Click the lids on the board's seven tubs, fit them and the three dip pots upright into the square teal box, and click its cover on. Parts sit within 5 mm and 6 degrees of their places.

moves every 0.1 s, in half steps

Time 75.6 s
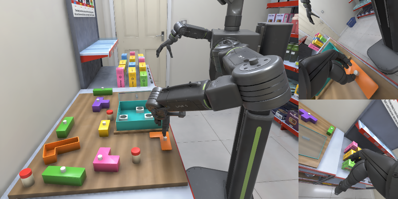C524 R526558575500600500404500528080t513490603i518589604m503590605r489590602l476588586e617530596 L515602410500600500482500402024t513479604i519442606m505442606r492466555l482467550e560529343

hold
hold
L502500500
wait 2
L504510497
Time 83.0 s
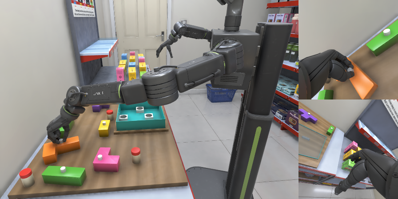C524 R526558575500600500404500528080t513490603i518589604m503590605r489590602l476588586e617530596 L415601398498600500599502517006t513471604i520453605m504452605r491464547l482465543e509542376

L504442497
L506416501500502500500
L514406508500506500500
L526412518500514500500
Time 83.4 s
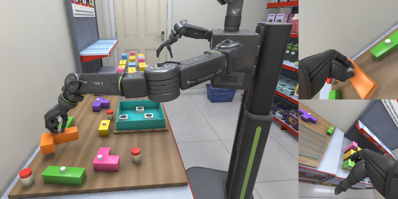C524 R526558575500600500404500528080t513490603i518589604m503590605r489590602l476588586e618530596 L416590398498600500599502516006t513471604i520453605m504452605r491464547l482465543e510538374

L547436536500528500500
L568458550500540500500
L589480565500552500500
L603490574500558500500
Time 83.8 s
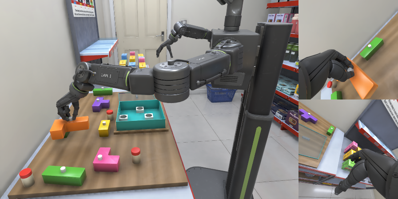C524 R526558575500600500404500528080t513490603i518589604m503590605r489590602l476588586e618530596 L428582407497600499600503492006t513471604i520453605m504452605r491464547l482465543e516535367

L610496579502564500500e543494457
L611500583502564498500e538492464
L611500583502566498500
L611502583502566498500
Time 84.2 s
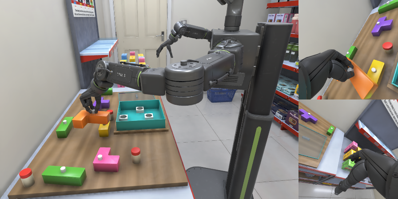C524 R526558575500600500404500528080t513490603i518589604m503590605r489590602l476588586e618530596 L446582421497600500590503456006t513471604i520453605m504452605r491464547l482465543e523534360

L611500583502566498500
L613500583502566498500
L613498583502566498500
L613500583502566498500
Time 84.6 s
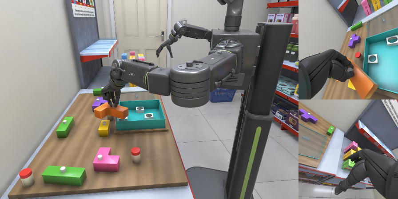C524 R526558575500600500404500528080t513490603i518589604m503590605r489590602l476588586e617530596 L464581435498600501567503426006t513471604i520453605m504452605r491464547l482465543e526534358

L611500583502564498500
L611500583502564498500
L611500583502566498500e477498517
L611500583502566498500
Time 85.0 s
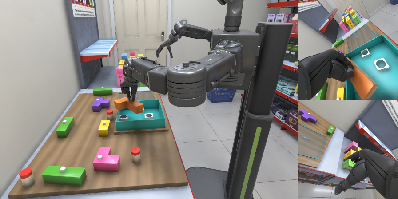C524 R526558575500600500404500528080t513490603i518589604m503590605r489590602l476588586e617530596 L482582449499600502536502407006t513471604i520453605m504452605r491464547l482465543e524535359

L611500581502566498500
L611500581502564498500
L604504576502560498500
L594510568502554498500
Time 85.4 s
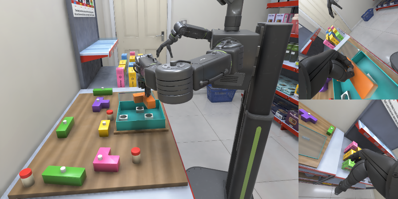C524 R526558575500600500404500528080t513490603i518589604m503590605r489590602l476588586e617530596 L500582462500600502500502400006t513471604i520453605m504452605r491464547l482465543e517535365

L573518553502542498500
L551522535500530500500
L528516519
L514508508502508500500
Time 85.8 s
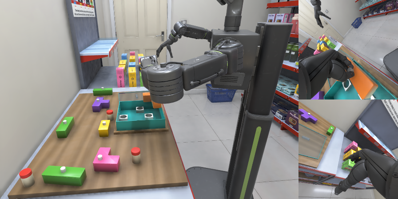C524 R526558575500600500404500528080t513490603i518589604m503590605r489590602l476588586e617530596 L508585468500600502484502401006t513471604i520453605m504452605r491464547l482465543e512538371

hold
hold
hold
hold
L502502498499502504500
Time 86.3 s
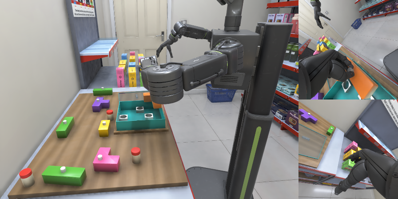C524 R526558575500600500404500528080t513490603i518589604m503590605r489590602l476588586e617530596 L508585469501600503483503401006t513471604i520453605m504452605r491464547l482465543e512538371

L503504495499504506500
L503506495
L503510495
L502512498500500502500
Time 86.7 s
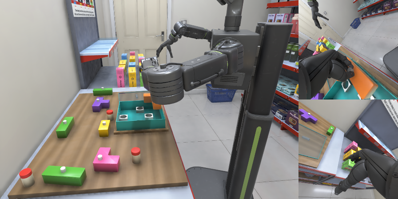C524 R526558575500600500404500528080t513490603i518589604m503590605r489590602l476588586e617530596 L508587468499600503481502402006t513471604i520453605m504452605r491464547l482465543e512538371

L502512498
L502512500
L502512500
L504514501
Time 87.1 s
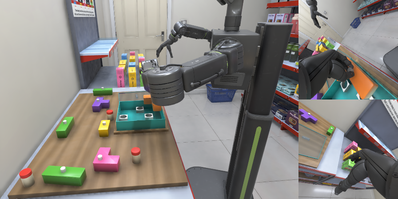C524 R526558575500600500404500528080t513490603i518589604m503590605r489590602l476588586e617530596 L508589468498600503482502402006t513471604i520453605m504452605r491464547l482465543e512539371

L504514501
L504514501
L502512500
L502512500
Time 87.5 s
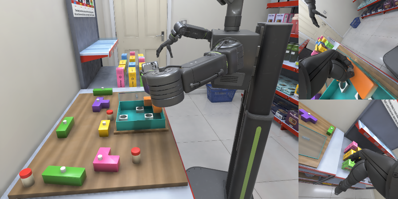C524 R526558575500600500404500528080t513490603i518589604m503590605r489590602l476588586e617530596 L508591469498600502482502402006t513471604i520453605m504452605r491464547l482465543e512541372

L502512500
L504512499
L504512499
L504514499t500484494i498508497m501507496
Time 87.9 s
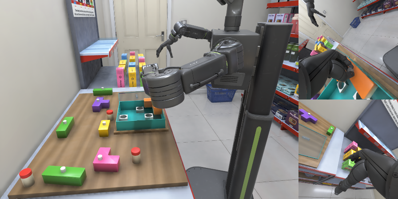C524 R526558575500600500404500528080t513490603i518589604m503590605r489590602l476588586e617530596 L509594469498600503482502402006t513471604i520453605m504452605r491464547l482465543e512542372

L502514498
L502514498
L502512498
L504512499
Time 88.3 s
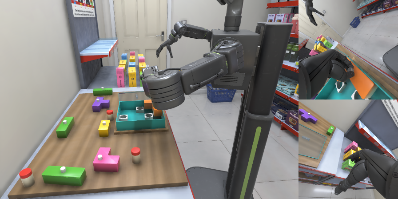C524 R526558575500600500404500528080t513490603i518589604m503590605r489590602l476588586e617530596 L509596469498600503482502402006t513471604i520453605m505451605r491464547l482465543e512543372

L502512500
L502514500e496496503
L502514498e498498502
L500512498
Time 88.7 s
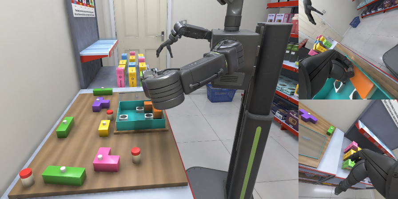C524 R526558575500600500404500528080t513490603i518589604m503590605r489590602l476588586e617530596 L509599469498600503482502402006t513471604i521453605m506451605r491464547l482465543e512543372

L500512498
L502512500
L502512500
L502508500
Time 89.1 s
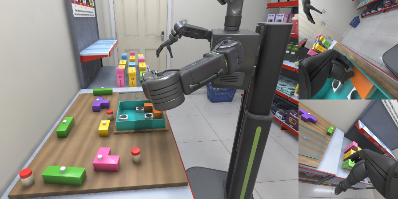C524 R526558575500600500404500528080t513490603i518589604m503590605r489590602l476588586e618530596 L509601469498600503482502402006t513471604i521453605m506451605r491464547l482465543e512544373

hold
L502498500
hold
hold
hold
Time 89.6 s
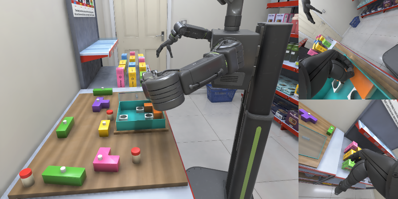C524 R526558575500600500404500528080t513490603i518589604m503590605r489590602l476588586e617530596 L509601469498600503482502402007t513471604i521453605m506451605r491464547l482465543e512544373

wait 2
L502500498t500491497i499505498m499505498
Lt500499500i500501500m500501500
Lt500501500i500499500m500499500
Lt500502500i500498500m501498500
Lt500502500i500498500m500497500
Lt500503500i500497500m500497500
Lt500505500i500493500m500495500r500500501l500501502
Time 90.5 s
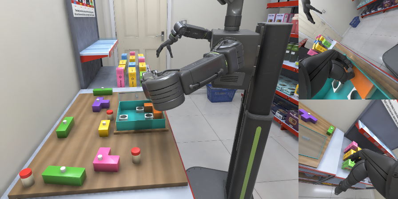C524 R526558575500600500404500528080t513490603i518589604m503590605r489590602l476588586e618530596 L509601469498600503482502402012t513474604i521450606m505448606r491464547l482465543e512544373

Lt500506500i500492499r500500503l500501503
Lt499506500i499493499r500501503l501502504
Li499494500r500502506l501501504
L502494500t499504501l500500503
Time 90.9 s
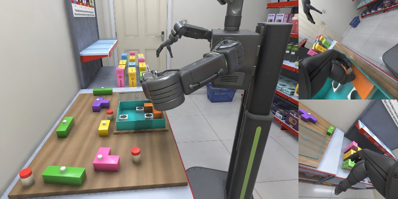C524 R526558575500600500404500528080t513490603i518589604m503590605r489590602l476588586e617530596 L509601469498600503482502402023t513479604i520443605m506444606r491466552l482467547e512544373

L502480500m500501500l500500502
L498468498t500507500i499492500m500493500r500500502
L491462498500498500500t500509500i500491500m500489500l501500501
L474462493500494500500t500507499
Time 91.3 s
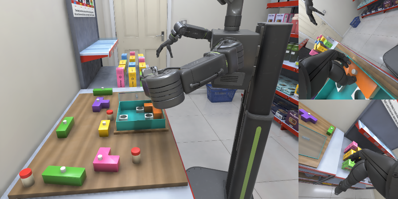C524 R526558575500600500404500528080t513490603i518589604m503590605r489590602l476588586e618530596 L508596468498600503482502402039t512487605i519434605m506437606r491466555l482467549e512542372

L447464488500488498500t500504500i501497500
L417470483500482498500l500500501
L392480478500478498500
L375490475498474498500
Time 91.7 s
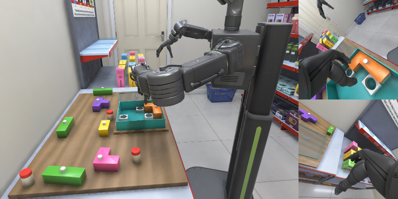C524 R526558575500600500404500528080t513490603i518589604m503590605r489590602l476588586e618530596 L493591466499600502492502400044t512489605i520433605m506433606r491466555l482467550e512540371

L365496472498472498500e488496514
L363498473498470500500e484496521
L360500471498470500500e480496526
L365502472500470500500e478504533
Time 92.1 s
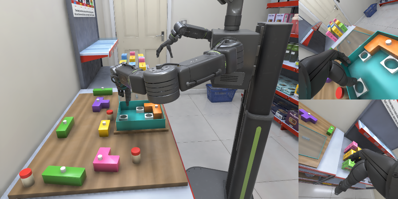C524 R526558575500600500404500528080t513490603i518589604m503590605r489590602l476588586e618530596 L470591461501600501509501400044t512489605i520433605m506433606r491466555l482467550e510539375

L373510475500472500500e476506537
L394518477500476500500
L421526482498482502500
L451524489498488502500
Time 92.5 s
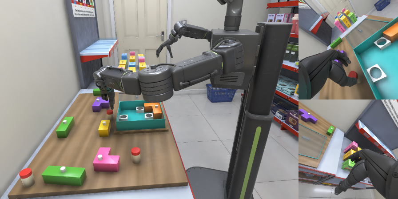C524 R526558575500600500404500528080t513490603i518589604m503590605r489590602l476588586e618530596 L453594458501600501522500402044t512489605i520433605m506433606r491466555l482467550e506541380

L475516495
L491508498
hold
hold
hold
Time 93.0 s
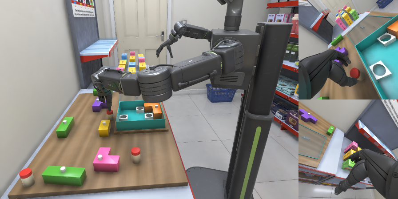C524 R526558575500600500404500528080t513490603i518589604m503590605r489590602l476588586e618530596 L450596457501600500524500403044t512489605i520433605m506433606r491466555l482467550e506542382

L499510496
L499522496500498502500
L499530496
L500530498498496502500
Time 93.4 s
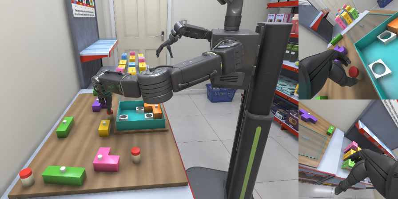C524 R526558575500600500404500528080t513490603i518589604m503590605r489590602l476588586e618530596 L450599457500600500524500403044t512489605i520433605m506433606r491466555l482467550e506543382

L502520498
hold
hold
L502500498t500497500i500503500m500503500
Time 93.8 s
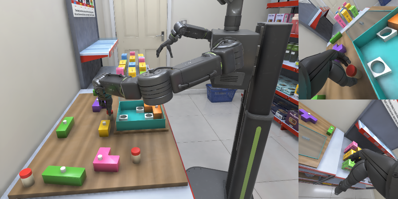C524 R526558575500600500404500528080t513490603i518589604m503590605r489590602l476588586e618530596 L450602457500600500526500403044t512489605i520433605m506433606r491466555l482467550e506544382

Lt500494500i500505500m500506500
hold
Lt500495500i500505500m500506500
L502498500t500496500i500505500m500506500
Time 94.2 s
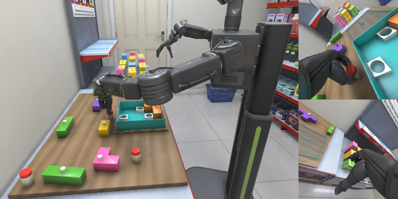C524 R526558575500600500404500528080t513490603i518589604m503590605r489590602l476588586e618530596 L450602457500600500526500403033t512484605i520438605m506439606r491466555l482467550e506544382

Lt500496500m500506500
Lt500495500i500504500m500506500
Lt500500499i500504500m500501499
Li500502500
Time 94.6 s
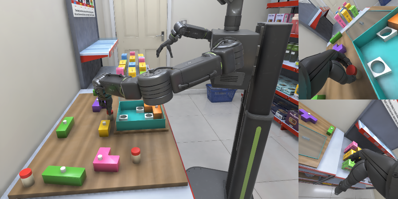C524 R526558575500600500404500528080t513490603i518589604m503590605r489590602l476588586e618530596 L450602457500600500526500403027t512482605i520442605m506443606r491466555l482467550e506544382

Lt501492498m499505498
Lt501485497i499503499m499507498r500500498l501500498
Lt501486498
Lt501488498i499505499r500500498
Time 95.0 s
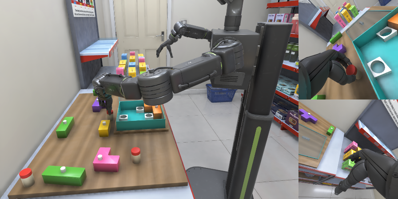C524 R526558575500600500404500528080t513490603i518589604m503590605r489590602l476588586e618530596 L450602457500600500526500403025t513480604i520442605m505444605r491466554l482467549e506544382

L502490500m500507498r500500498l501500498
L502476500r500500498
L502452500t500489498r500500498l500500498
L504432497
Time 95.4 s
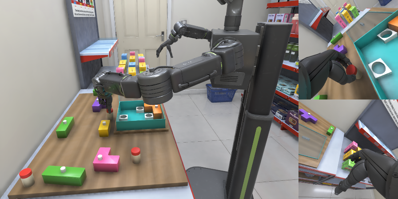C524 R526558575500600500404500528080t513490603i518589604m503590605r489590602l476588586e618530596 L450600457500600500526500403025t513481604i520442605m505444606r491466552l483467547e506543382

L510416498r500500498l500500498
L522414496e507458480
L544428494
L565450490t500487497m500507497r500499498l500499498
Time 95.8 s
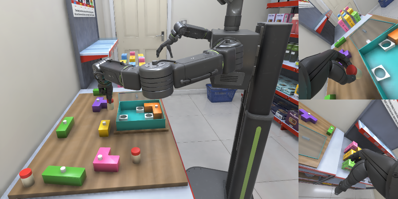C524 R526558575500600500404500528080t513490603i518589604m503590605r489590602l476588586e618530596 L453585456499600500526500403025t512481605i520442605m505444606r492466550l482467545e507537378

L575478488t500486497i499506499m500508497
L573500490t500484496i499507498m500509496r500499498
L555514492l500499499
L538520495t501484496r500499499
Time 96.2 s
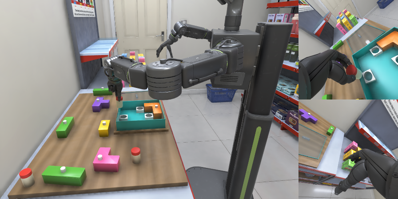C524 R526558575500600500404500528080t513490603i518589604m503590605r489590602l476588586e618530596 L464583455499600500526500403025t512481604i520443605m505445605r492465548l482466543e512535372

L520516498m500508497
hold
hold
hold
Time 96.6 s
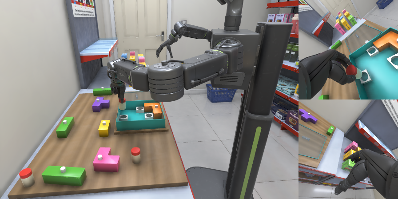C524 R526558575500600500404500528080t513490603i518589604m503590605r489590602l476588586e618530596 L467585455500600500526500403025t512481604i520443605m505445605r492464547l482465543e513536371

hold
L502500498499500496500
L502502498500500488500
L500504500499500486500
L500508500
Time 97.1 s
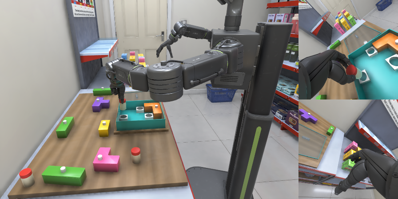C524 R526558575500600500404500528080t513490603i518589604m503590605r489590602l476588586e618530596 L467586455505600499526498403025t512481604i520443605m505445605r492464547l482465543e512537372

L502510500
L502512500
L502512500
L502514500
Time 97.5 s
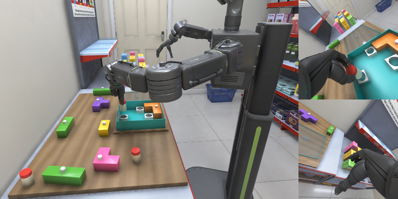C524 R526558575500600500404500528080t513490603i518589604m503590605r489590602l476588586e618530596 L467588455507600499526498403025t512481604i520443605m505445605r492464547l482465543e511537372

L502514498
L502512498
L502512498
L502512500
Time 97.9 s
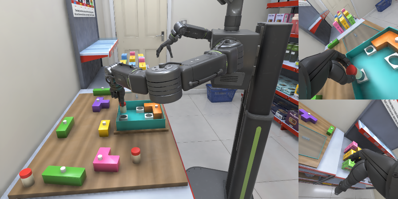C524 R526558575500600500404500528080t513490603i518589604m503590605r489590602l476588586e618530596 L467590455506600499526498403025t512481604i520443605m505445605r492464547l482465543e512538372

L502512500
L502512500
L502514500
L502514498
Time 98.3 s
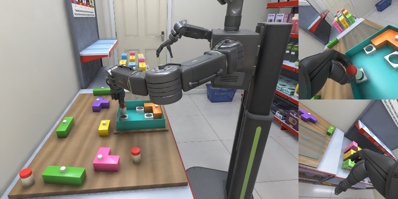C524 R526558575500600500404500528080t513490603i518589604m503590605r489590602l476588586e618530596 L467593455507600499526498403025t512481604i520443605m505445605r492464547l482465543e511539373

L502512498
L502512498
L502512500
L502512500
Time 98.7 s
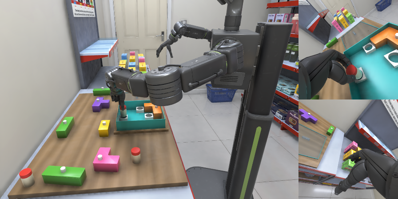C524 R526558575500600500404500528080t513490603i518589604m503590605r489590602l476588586e618530596 L467595455507600499526498403025t512481604i520443605m505445605r492464547l482465543e511540373

L502512500
L502514500
L502514498
L502512498
